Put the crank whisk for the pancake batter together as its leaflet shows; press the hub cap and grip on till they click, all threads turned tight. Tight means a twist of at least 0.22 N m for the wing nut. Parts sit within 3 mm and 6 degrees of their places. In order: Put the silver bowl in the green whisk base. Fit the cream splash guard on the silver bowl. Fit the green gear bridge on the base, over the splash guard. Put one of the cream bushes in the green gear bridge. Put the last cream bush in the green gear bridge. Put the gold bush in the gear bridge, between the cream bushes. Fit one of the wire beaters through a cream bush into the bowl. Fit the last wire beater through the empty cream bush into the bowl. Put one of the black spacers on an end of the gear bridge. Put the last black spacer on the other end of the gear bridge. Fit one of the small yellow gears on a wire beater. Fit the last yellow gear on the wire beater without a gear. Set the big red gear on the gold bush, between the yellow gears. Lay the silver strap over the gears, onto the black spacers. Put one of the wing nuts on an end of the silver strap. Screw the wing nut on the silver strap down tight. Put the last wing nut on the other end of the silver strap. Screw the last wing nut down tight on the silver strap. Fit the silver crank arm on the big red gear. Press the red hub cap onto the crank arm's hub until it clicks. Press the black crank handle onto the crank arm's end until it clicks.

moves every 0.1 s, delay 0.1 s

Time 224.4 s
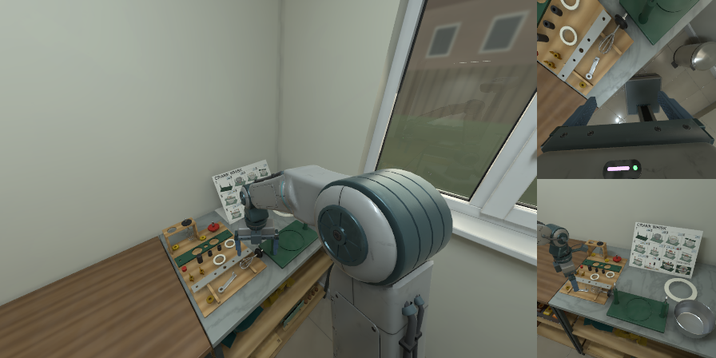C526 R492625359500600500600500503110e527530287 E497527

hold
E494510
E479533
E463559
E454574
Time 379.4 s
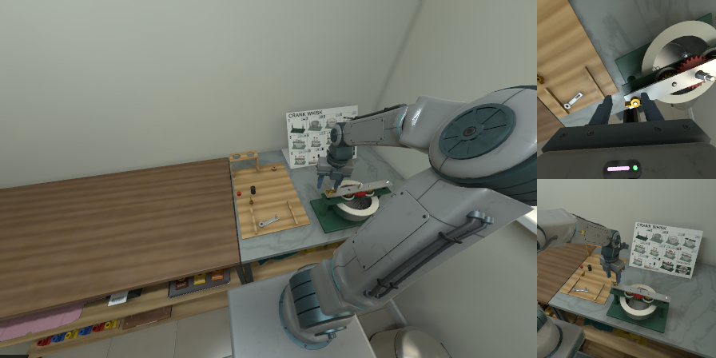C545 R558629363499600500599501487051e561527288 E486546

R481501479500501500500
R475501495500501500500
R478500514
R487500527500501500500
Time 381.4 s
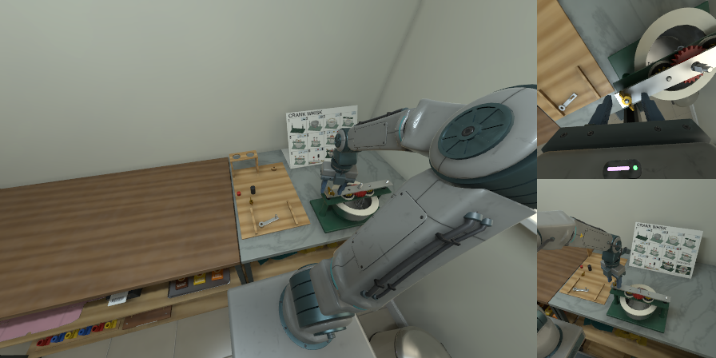C545 R561632361500600500599500483052e560526287 E486546

R500500500
R500500500500500500460
R500500500500500500460
R500500500500500500465
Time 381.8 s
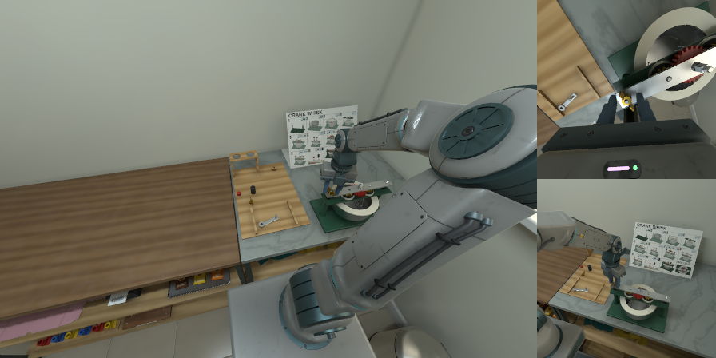C545 R561632361500600500599500483035e560526287 E486546

hold
R500500500500508500500
R500500500500521500500
R500500500500535500500e488496503
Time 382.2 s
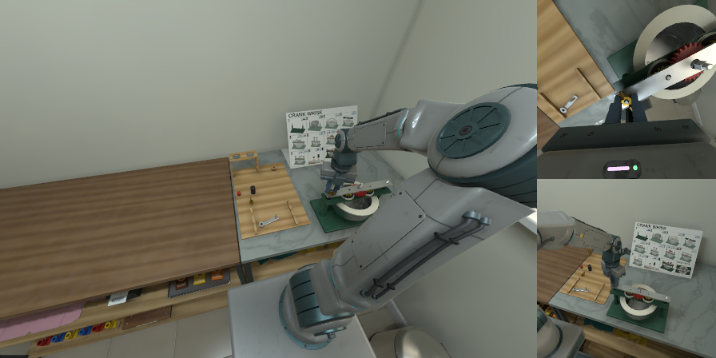C545 R561632361500600500598500479016e559526287 E486546

R500501500500545500500
R500501500500551501500
R500501500500553501500
R499501500500553500500e488498502
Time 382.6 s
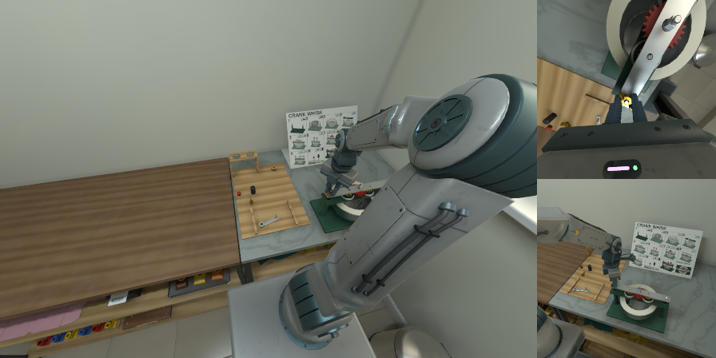C545 R561632361500600500569500428016e553524289 E486546

R499501500500552500500
R499501500500546500500
R499500500500534500500
R499500500501524500500
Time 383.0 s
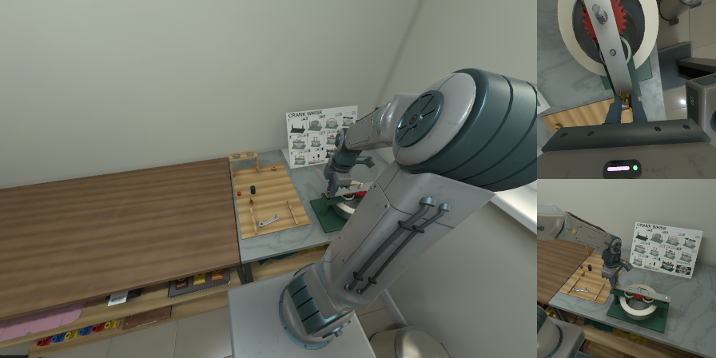C545 R561632361500600500498500400016e548523290 E486546

R499501500501521501500
R499501500500521501500
R499500500500521500500
R499500500500521500500
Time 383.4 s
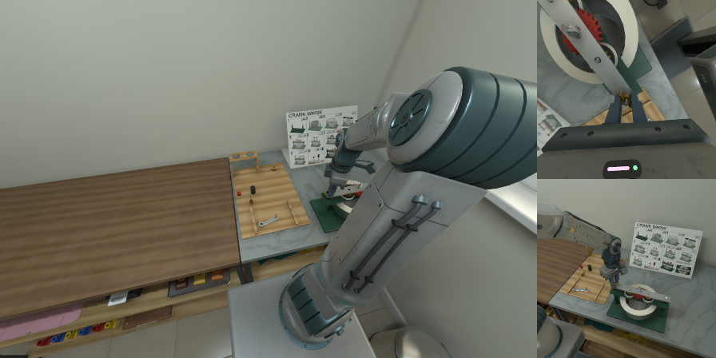C545 R561632361500600500467500406016e546523290 E486546

R499500500500521500500
R499501501500521500500
R500501500500521501500e502500500
R500501500501519501500
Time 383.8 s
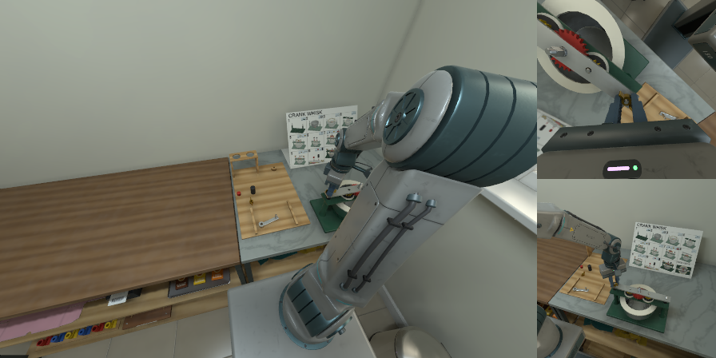C545 R561632361500600500442500419016e545523291 E486546

R500501500501514500500
R500500500500499500500
hold
R500500500500497500500
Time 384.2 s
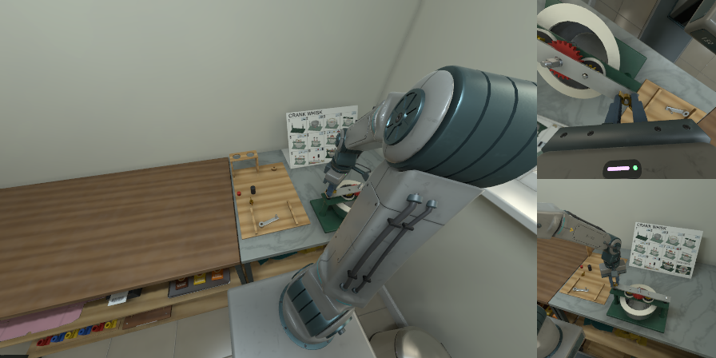C545 R561632361500600501434500425016e545523290 E486546

hold
hold
R500500500500500500524
hold
hold
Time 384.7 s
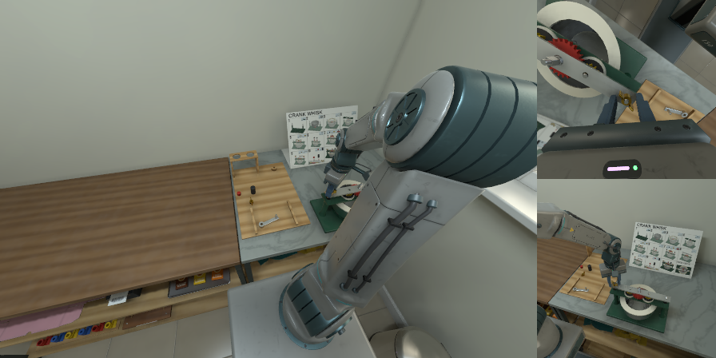C545 R561632361499600500434500425040e545523290 E486546

hold
hold
R500492500
R500481500
R491479501500492500500
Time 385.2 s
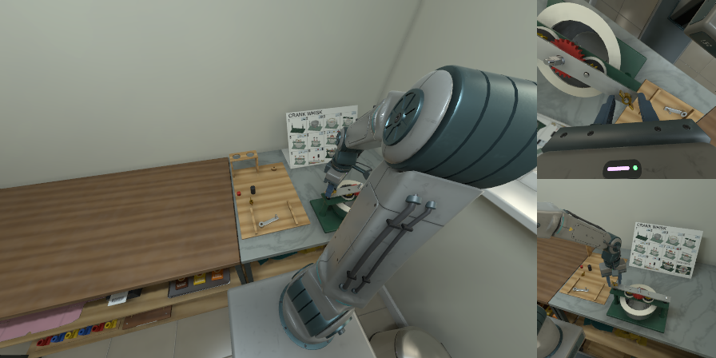C545 R561631361499600500434500425040e545523290 E486546

R479487504500481500500
R468498507500472499500
R462506509500468499491
R459511509500466500500
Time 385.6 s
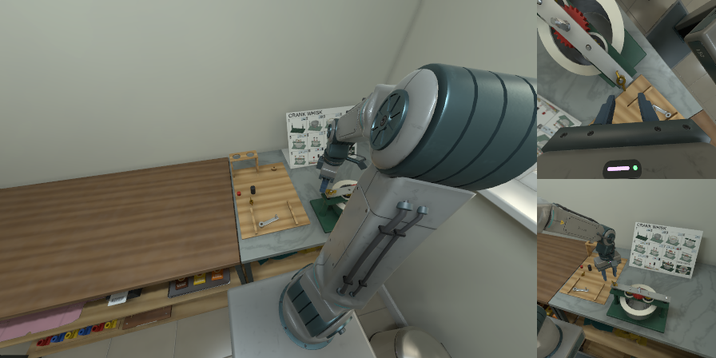C545 R554626363500600501453501412040e540521288 E486546

R458514509499465500500e512504514
R459515509500465500500e515506518
R459515509500465500500e514507521
R459515509500465500500e513509525
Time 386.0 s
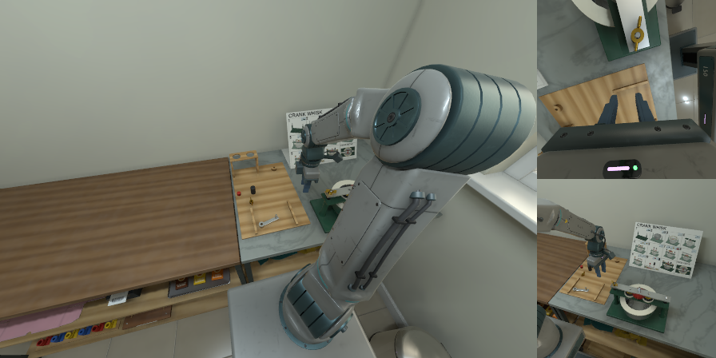C545 R534632367500600500508500400031e543523294 E486546

R459516509500465500500e512511528
R461517509500466500500e511513531
R461517509500466500500e509515533
R460518509500465500500e506517535
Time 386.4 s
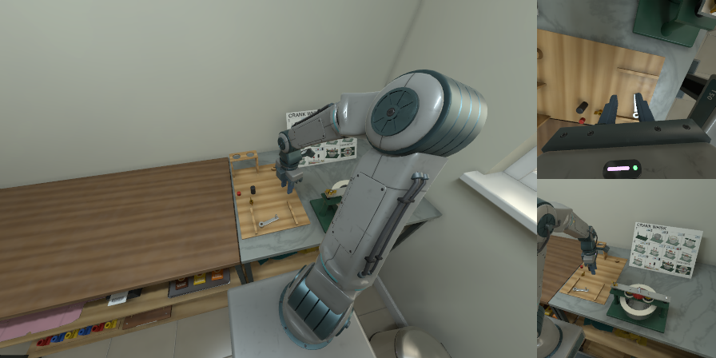C545 R520638371501600500550500413031e548528305 E486546

R461518508500465500500e503519537
R461519508500465500500e500520537
R461520508500466500500e497522538
R462521509500466500500e494524538
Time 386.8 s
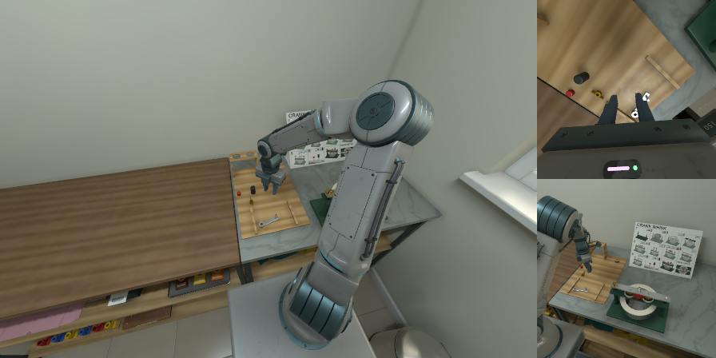C545 R502647375501600500589499454031e550535321 E486546

R463521508500466500500e492526537
R465522508500466500500
R467523507500468500500
R477523505500475500500
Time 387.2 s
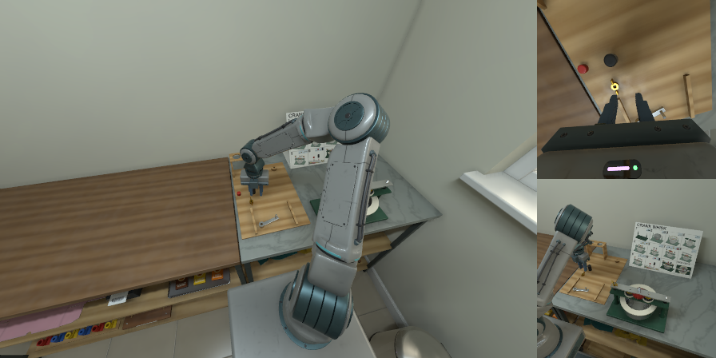C545 R488655378501600500600499496031e547546336 E486546

R488520503501485501500
R496513501501493501500
hold
hold
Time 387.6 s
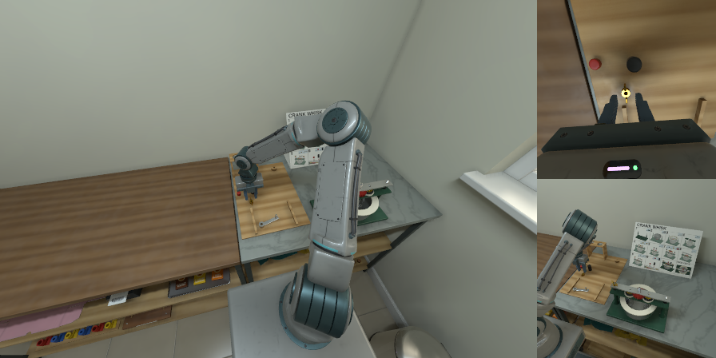C545 R482663380501600500598499522031e543553344 E486546

hold
R501509499e501507506
R500519499499501500500
R500522500
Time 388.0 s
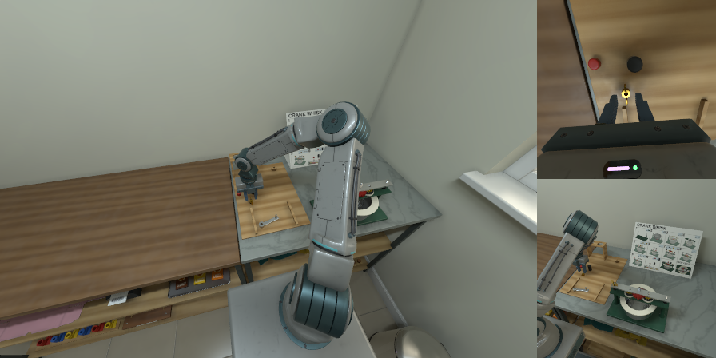C545 R482664380501600501598499522031e544554345 E486546

R500517500
R500509499
R500504500500500500478
hold
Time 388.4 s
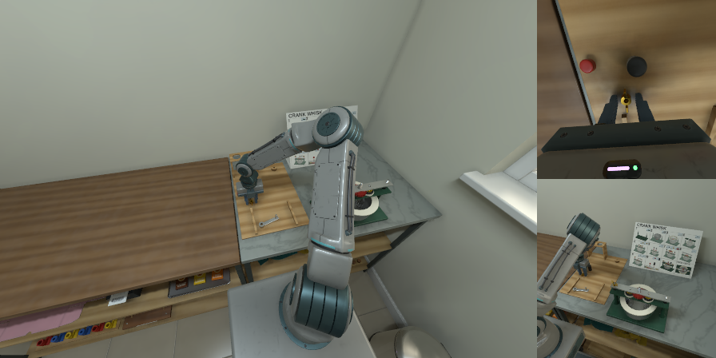C545 R482672379501600500598499521029e542558348 E486546

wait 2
R500498500
R500488500
R503478499
R517471499
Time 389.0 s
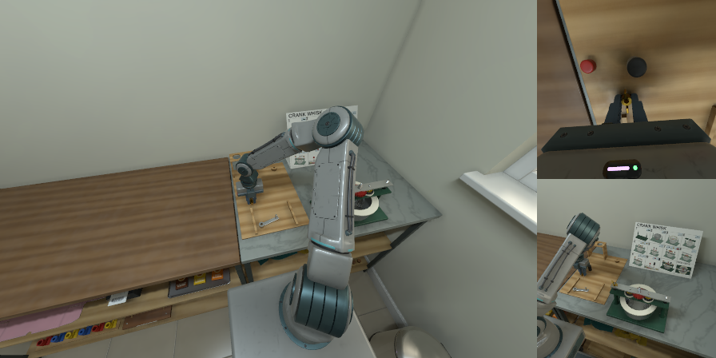C545 R482671379501600499598499521017e543557347 E486546

R533470499e529482476
R546470499
R552471499
R555472499e536483463
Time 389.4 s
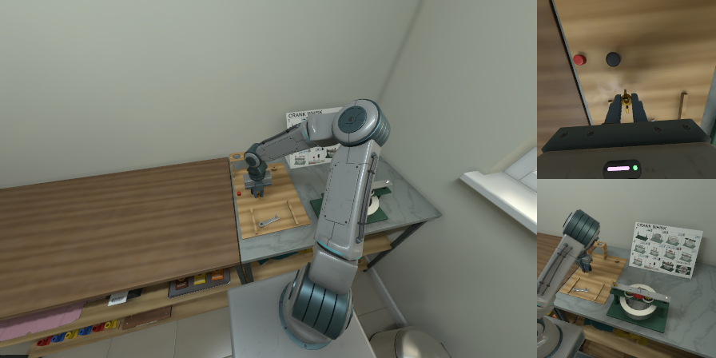C545 R493658379501600500598499521017e552549338 E486546

R556474498e535486463
R557476499
R557476499
R557477499e525492463
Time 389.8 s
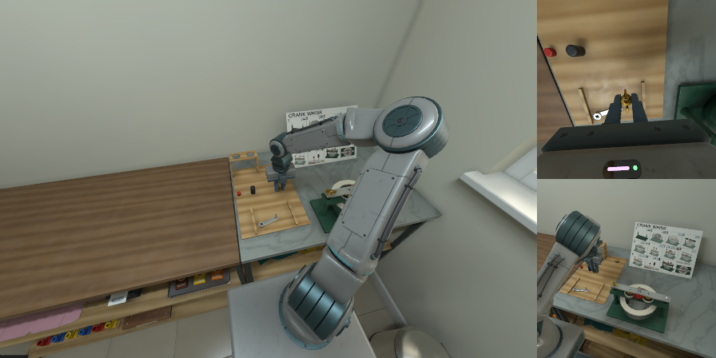C545 R516647378500600500598500521017e566543322 E486546

R558477498e524495465
R558478498e522497467
R558479499e520499469
R558480499
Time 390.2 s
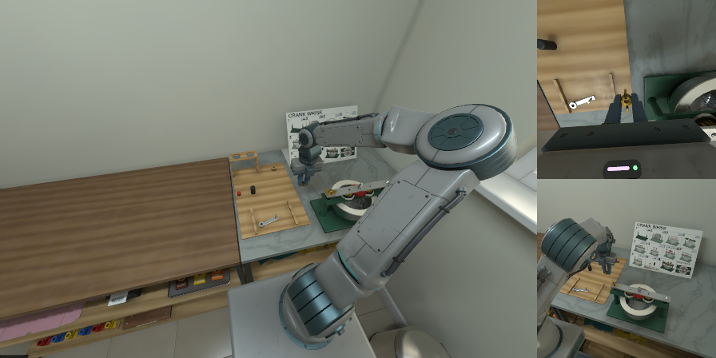C545 R540637377500600500598500521017e576540307 E486546

R558480499
R558481499e516504478
R559482499e517507481
R560483498e517508483
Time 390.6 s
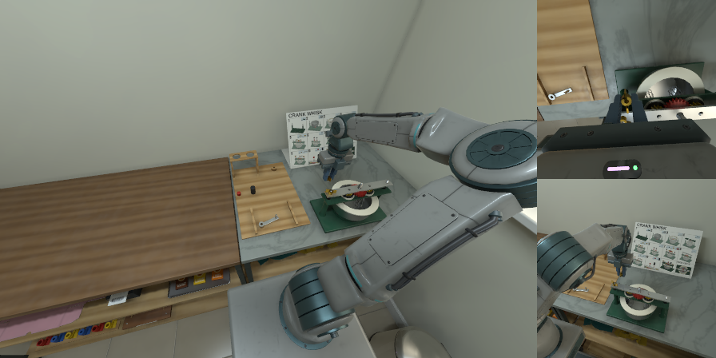C545 R564628376500600500598500521017e583541296 E486546

R560484498e515509486
R559486499e515510490
R560488499e515512494
R561490499e516514496
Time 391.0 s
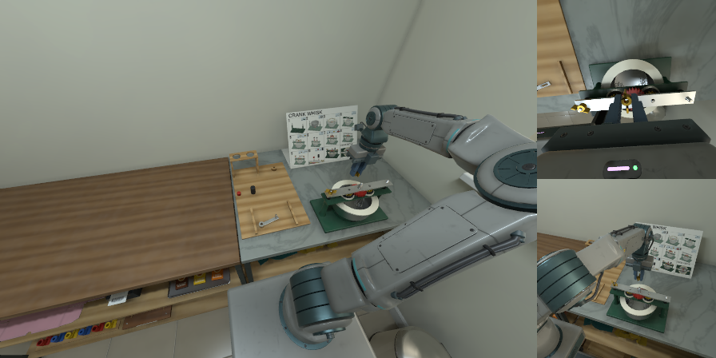C545 R589622375500600499598500521017e590545290 E486546

R560494498e516516499
R557504498e517518502
R550513499e517520504
R532519500
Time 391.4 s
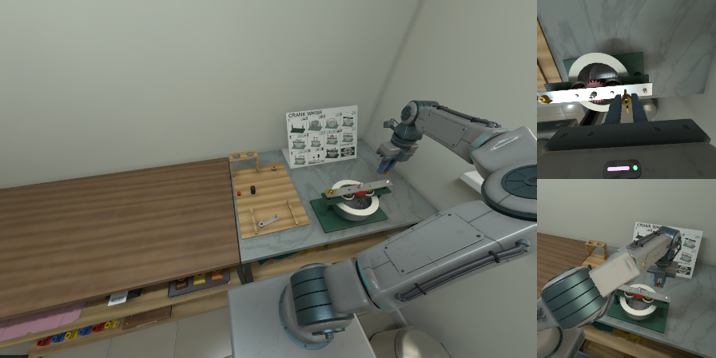C545 R611619374500600499598501521017e597551289 E486546

R513520500
R501513500
hold
hold
